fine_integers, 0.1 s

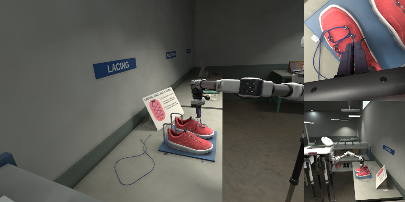R 778 8 175, -11 15 -98, 38 92 10, 4. Base. Camera 659 1025 639, 40 -86 -32, -92 -39 -9
77830,766,17538,-5684,-29450,-1946,364,0,0,0

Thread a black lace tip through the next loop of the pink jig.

78094,73,16646,-10856,-27912,-3523,0,-4,-1,0
